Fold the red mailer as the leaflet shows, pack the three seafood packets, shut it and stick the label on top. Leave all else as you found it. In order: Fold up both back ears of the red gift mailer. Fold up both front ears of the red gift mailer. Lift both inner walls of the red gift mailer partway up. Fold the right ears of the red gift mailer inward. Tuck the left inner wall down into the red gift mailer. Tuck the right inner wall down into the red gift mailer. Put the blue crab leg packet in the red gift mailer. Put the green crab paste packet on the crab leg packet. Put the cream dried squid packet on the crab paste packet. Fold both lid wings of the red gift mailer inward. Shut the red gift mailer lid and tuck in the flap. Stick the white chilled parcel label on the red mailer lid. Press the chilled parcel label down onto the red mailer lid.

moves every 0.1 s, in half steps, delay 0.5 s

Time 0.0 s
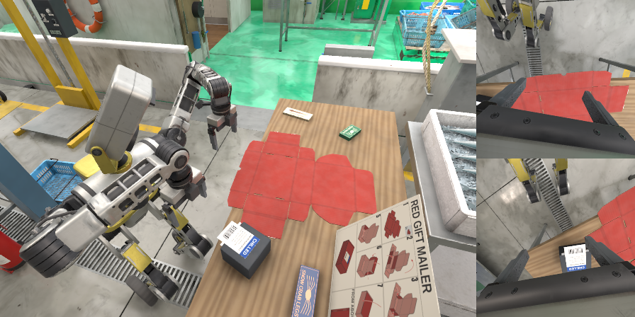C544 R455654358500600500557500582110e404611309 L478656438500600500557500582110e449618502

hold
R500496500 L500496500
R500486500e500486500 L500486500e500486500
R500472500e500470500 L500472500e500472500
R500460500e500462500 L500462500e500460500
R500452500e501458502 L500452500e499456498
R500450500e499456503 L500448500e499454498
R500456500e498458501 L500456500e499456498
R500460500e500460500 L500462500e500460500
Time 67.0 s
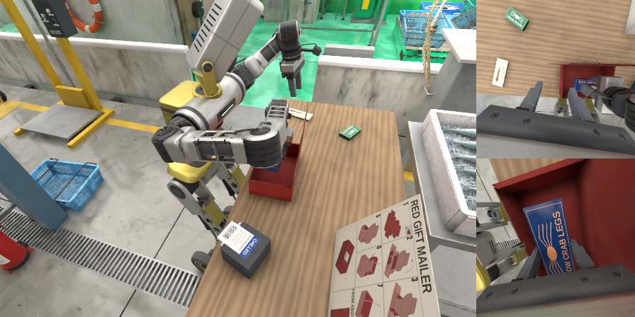C544 R526675432499600500595501469056e508601364 L548626468519598492452502412050e548597539

R503532496
R504562495500502500500
R503572496
R502572499
R500572500
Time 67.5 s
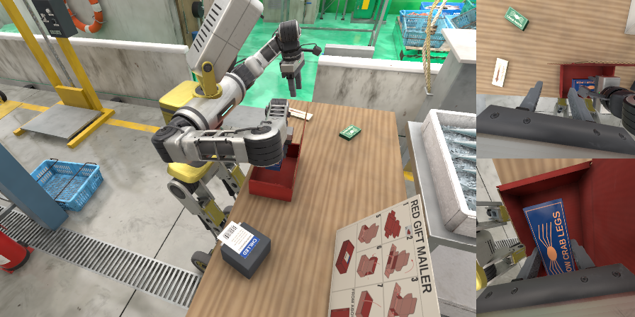C544 R527675433500600500596500472056e509602366 L547626468519598492452502412050e548597539

R500568500
R500546500
R500522500
R500508500
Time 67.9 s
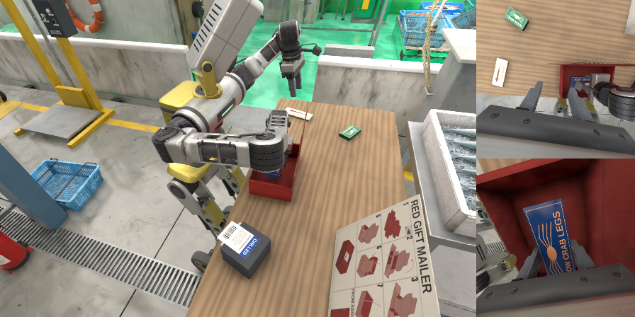C544 R527688432500600500596500471056e510607366 L548626468519598492452502412050e548597539

hold
hold
hold
R500498500500500500525 L541528514497482504531
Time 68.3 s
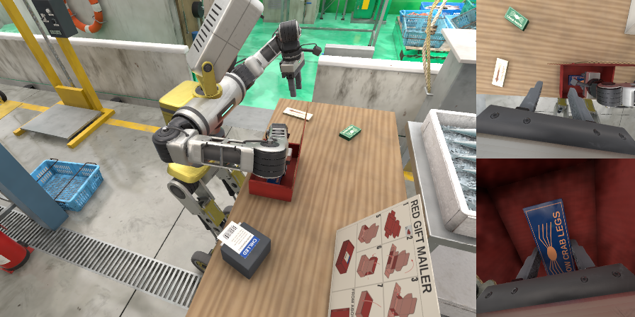C544 R527700432500600500596500471056e512616368 L548626468519598492452502412050e548597539

R500492500 L585554528496462509500
R500456500 L601564533495456512500
R500418500 L598564532496456509500
R500402500e487440489 L598564532497456508500
R500404500e485442490 L599564534497456508500
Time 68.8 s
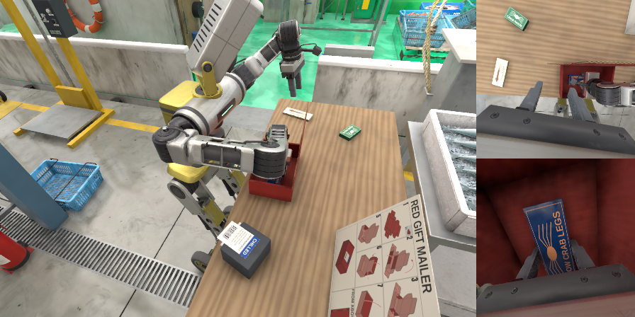C544 R527701432500600500596500471056e512616368 L547626468519598492452502412050e548597539

R500414500 L601564533497456508500
R500422500 L600564531499456507500
R500426500 L600564531501456506500
R500434500 L601564533501454506500
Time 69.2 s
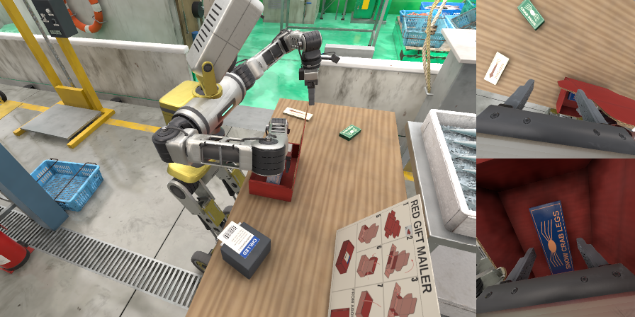C544 R527691432501600500596499471081e511611367 L567639474514599494481496402081e547608544

R500460500 L600564531499454507500
L598564532501456506500e536498456
L596560531503458505500
R500500500 L588552526502462504500
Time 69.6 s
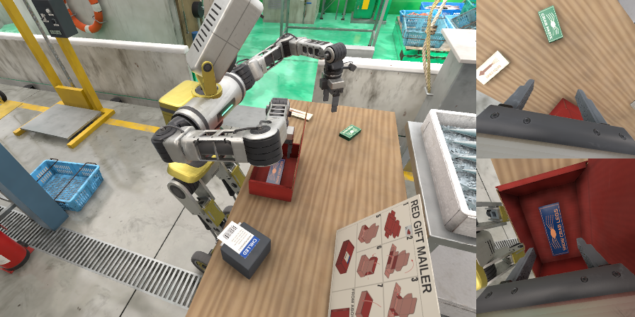C544 R527671432501600500596499471081e508600365 L589653481508600496514495401081e548611544

R500500500 L556536516501474502500
L526516507500488500500
hold
hold
